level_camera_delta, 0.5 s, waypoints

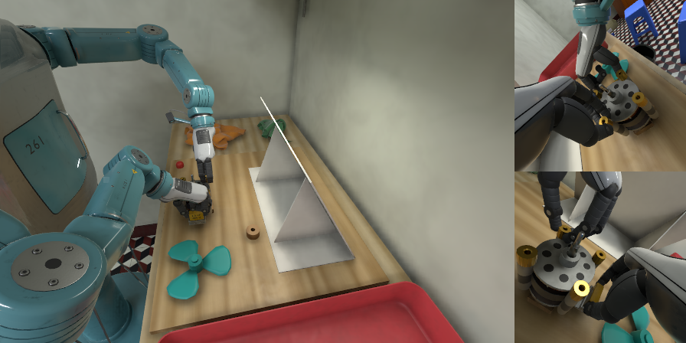R -158 478 461, -3 99 15, 99 0 17, 18, tips 15 24 124, 15 68 125, 6 45 63. L -144 436 562, 0 100 0, -28 0 96, 7, tips 15 -35 124, 23 -57 125, 6 -57 125. Base. Camera 547, 0 60 80, 100 -1 0

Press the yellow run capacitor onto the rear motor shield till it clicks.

R500495500500500500485t504532489i505471489m500500499 L500501500500500500493t501473488i497514494m500512494
